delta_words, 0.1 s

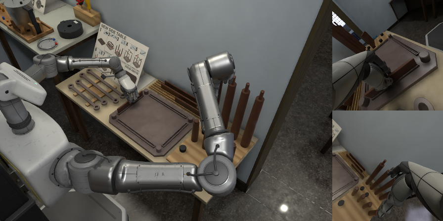R 202 767 809, 0 100 0, 43 0 90, 104, tips 9 -10 133, 25 112 135, 7 113 135, -11 113 131. L -208 1162 1137, 8 100 -6, -70 9 70, 2, tips 17 -40 133, 24 -59 135, 7 -58 135, -11 -58 130. Base. Camera 1218, 0 74 67, 100 0 0

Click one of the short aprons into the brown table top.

R away 1 L up 2 away 1 tipaway 0 close 2t502476490i498514494m499507497r500501499 B500500500
